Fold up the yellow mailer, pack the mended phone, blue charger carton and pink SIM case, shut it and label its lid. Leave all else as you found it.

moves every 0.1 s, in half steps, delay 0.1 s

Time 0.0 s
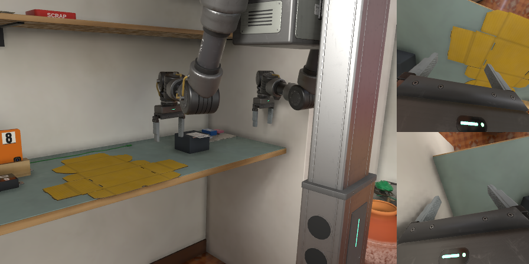C512 R574576655500600500429500429110e599534584 L470576576500600500429500429110e497527503

hold
L497500501
L487498502501500505500
L468494504506500513500
L449490505511502520500
L433486508516502528500
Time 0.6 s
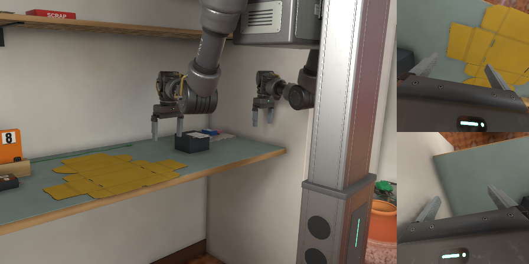C512 R574576656500600500429500429110e599534584 L466576576495600502429498429110e495527502

L422480511521504532500
L417474512524508534500e432498454
L420470512526514535500e421492445
L430470506529518535500e412488436
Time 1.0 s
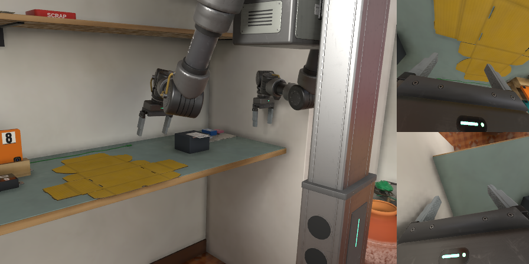C512 R574576655500600500429500429110e599534584 L451572579473595516428492431110e483528494

L448476498528524528500e412482429
L464484486525530521500e409474421
L486496469521534512500e411464414
L503514446513534501500e414456409
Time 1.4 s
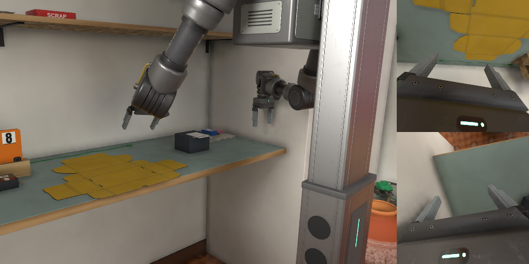C512 R574576655500600500429500429110e599534584 L439567578459582540420488442110e464524480

L518530420505534491500e421450409
L529542392496532484500e427442406
L537550367486528476500e434438405
L540550345480522470500e443434410
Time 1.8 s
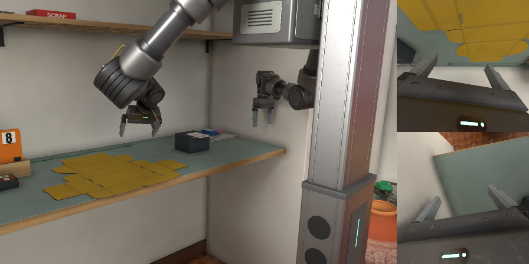C512 R574576655500600500429500429110e599534584 L442572562473581552408493463110e447513460

L541548332474516469500e454434416
L540538329470510467500e463434424
L538526333468504468500e472440431
L535516350470500471500e482448443
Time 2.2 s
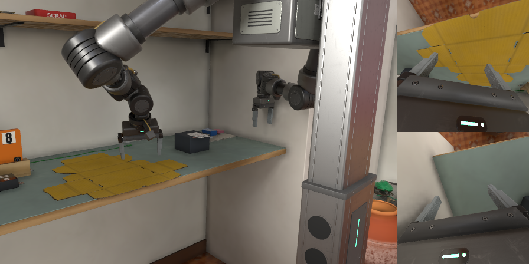C512 R574576655500600500429500429110e599534584 L450582528498592539404509474110e437499441

L531508368473498475500e487454451
L526502398479496481500e492466466
L519498426484498488500e495476476
L508498461490498494500e497488489
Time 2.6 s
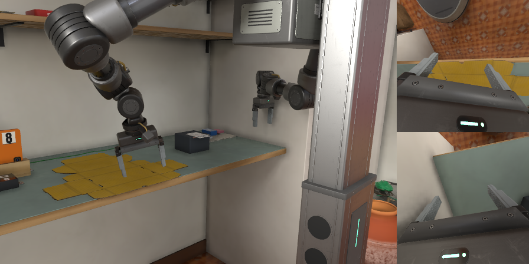C512 R574576655500600500429500429110e599534584 L457584500514597521407520470110e434490430

L503500486e498496499
hold
hold
hold
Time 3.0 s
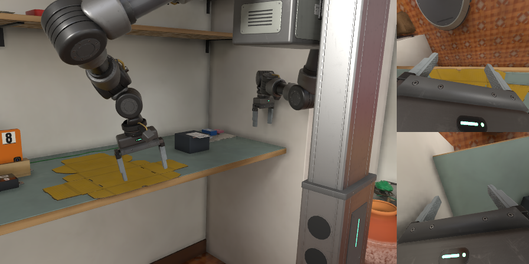C512 R574576655500600500429500429110e599534584 L458584494517597517408522468110e434488429

B500500501
B500500506
B500500515
B500500525
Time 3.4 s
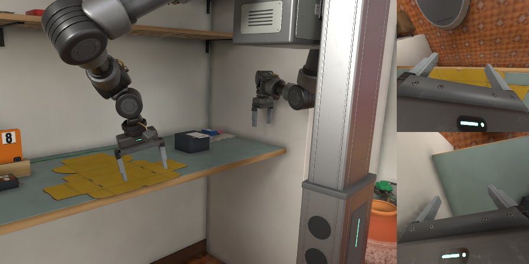C512 R573576656500600500430500429110e599534584 L458583493517597517408521467110e434488428

R497498498 L499500497 B500500535
B500500543
B500500552
B500500560
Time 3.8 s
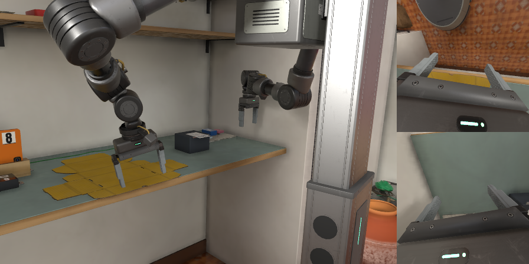C512 R554576654500600500438500421110e590534586 L459583480515597519412521457110e441488415

R498500499 B500500565
L501500498 B500500570
B500500574
B500500578
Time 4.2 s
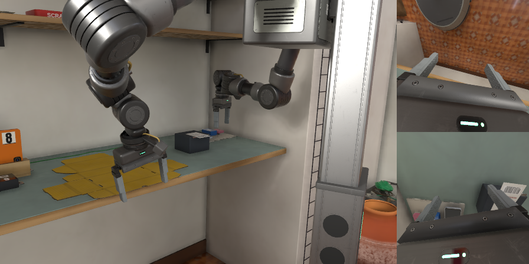C512 R521576647500600500456500410110e571534588 L464584458510597521423521440110e459488391

B500500581
B500500581
R500500500 B500500579
B500500579
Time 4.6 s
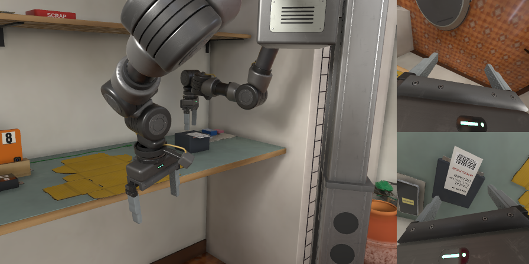C512 R485576630500600500479500402110e548534585 L475584433505597523440522423110e486488367

B500500575
B500500571
B500500566
B500500559
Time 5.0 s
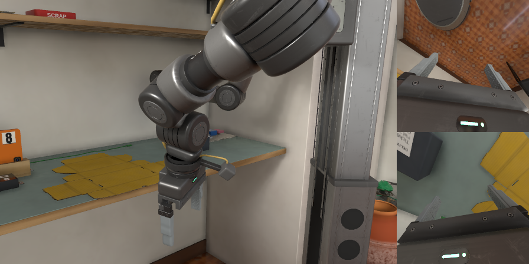C512 R456576608500600500501500400110e527534577 L491584413500597524458522412110e517488351

B500500552
R501500503 B500500544
B500500534
R501500503 L499498502 B500500525
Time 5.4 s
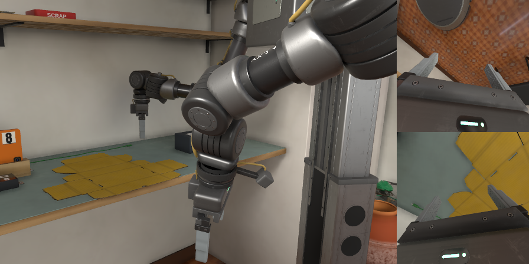C512 R441576590500600500516500401110e514534569 L503584402496597524472522406110e540488344

B500500515
R502500504 L496500502 B501500506
B509500501
B522500499
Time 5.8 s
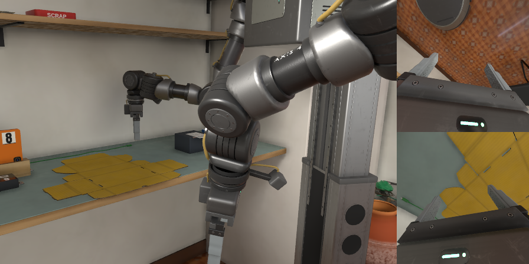C512 R437576585500600500519500402110e510534566 L506583399495597523476522405110e548488342

B536500500
B548500500
B556500500
B560500500
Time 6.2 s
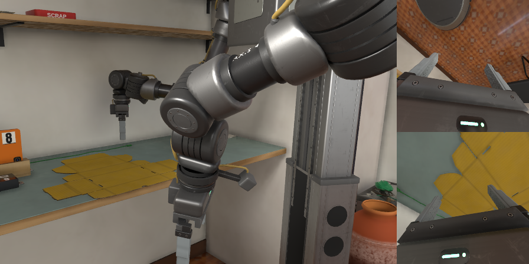C512 R421576582500600500519500402110e497534563 L490583396495597523476521405110e534488340

B560500500
B555500500
B546500500
B537500500
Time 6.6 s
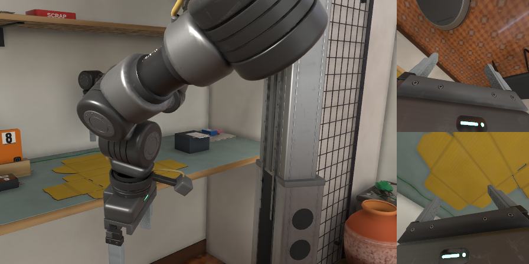C512 R395577577500600500519500402110e472534558 L465584391495597523476522405110e509488335

B523500500
hold
B500500495
B499500486
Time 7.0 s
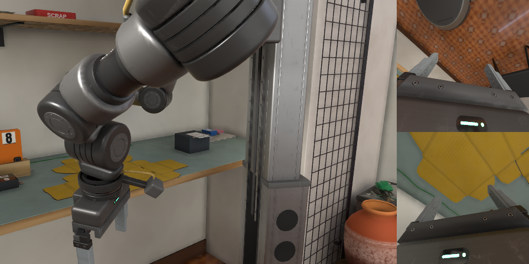C512 R387577575501600500519500402110e461534556 L456584389496597523476522405110e498488333

B500500475
R496504502 B500500465
L493502501501502498500 B500500456
B500500449
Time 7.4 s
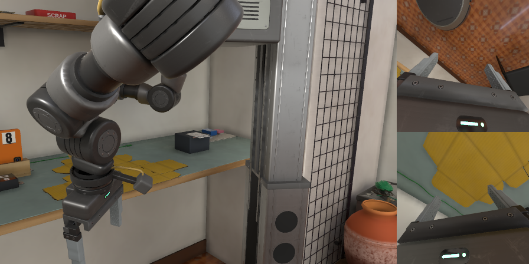C512 R396576586500600500511500401110e467534560 L450584395497597524468522408110e488488335

B500500442
R506498501 L503498502 B500500436
B500500431
B500500425
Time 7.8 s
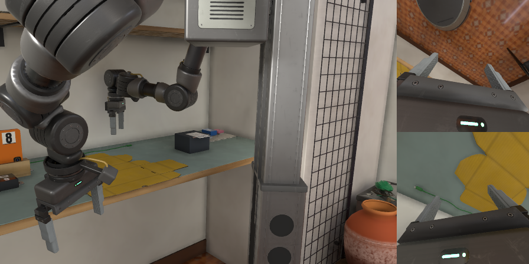C512 R417576607500600500493500400110e481534569 L435583410502597524451522416110e463488343

R499500502 L497500501 B500500422
B500500420
B500500420
B500500419
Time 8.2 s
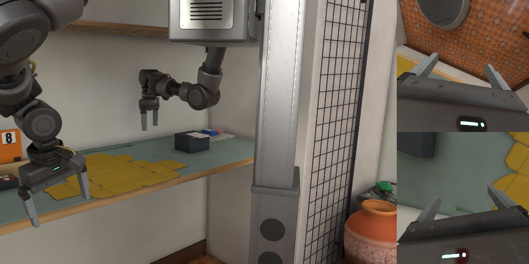C512 R449576629500600500470500405110e502534576 L420584432508597523433522429110e433488360

L502500501 B500500420
B500500422
B500500427
B500500433
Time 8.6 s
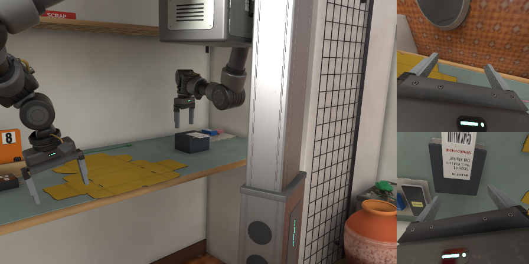C512 R487576642500600500448500415110e525534578 L411584458513597520418522448110e406488386

B500500439
B500500445
R498500499 L499500497 B500500452
B500500461
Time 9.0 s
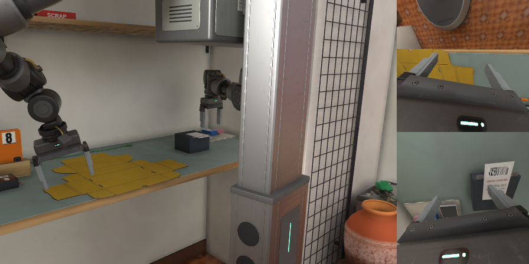C512 R516576646500600500434500425110e543534576 L409583478516597518410522463110e390488409

B500500470
R498498499 B500500479
L499500497 B500500489
R497498498 L500500496
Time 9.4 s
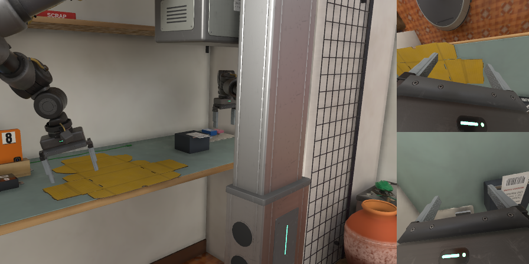C512 R529576646500600500428500431110e552534573 L409583488518597516407522471110e383488422

R498500499
hold
hold
hold
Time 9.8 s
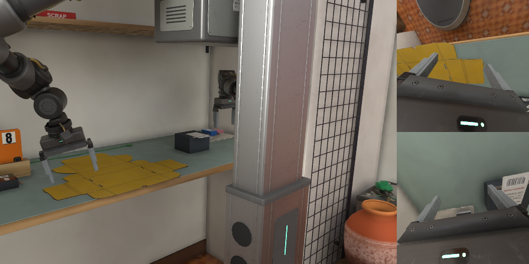C512 R529576645500600500427500431110e552534573 L409584487518597516407522471110e383488423

R499500502
R493494505503500499500
R481486512508498498500
R468478523513498498500
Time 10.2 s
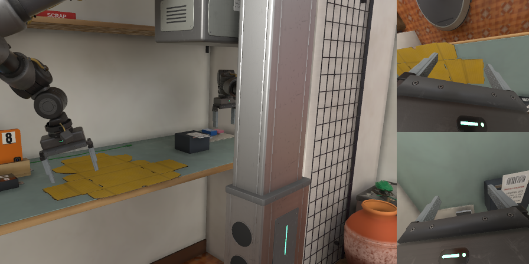C512 R528575646500600502428501431110e552534574 L409583487518597516407522471110e383488423

R454468532517496498500
R446462534520498498500e492492518
R446460529521500496500e494490522
R445460528522504494500e500486528
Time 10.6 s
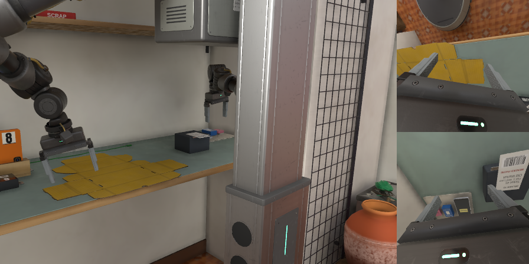C512 R518569653503599514429512431110e551532577 L409584487518597516407522471110e383488423

R438456527524504495500e501482535
R436456523525504496500e503482539
R432456519528504495500e504480541
R431458511530504496500e504476541
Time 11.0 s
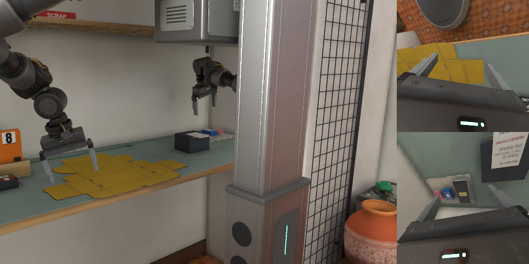C512 R504559658508594532428528437110e551528585 L409584487518597516407522471110e383488423

R431462504531504502500e506472542
R435470497532504504500e509470544
R443480491530502503500e510470543
R453490485529500505500e512468544
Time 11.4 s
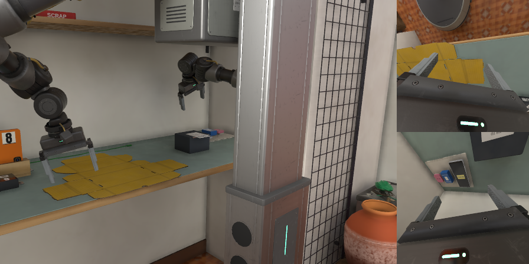C512 R490552658510584553426542447110e553522595 L409584487518597516407522471110e383488423

R464502482528500507500e516468541
R481516477526502508500
R499526477521502507500
R519534479518502508500
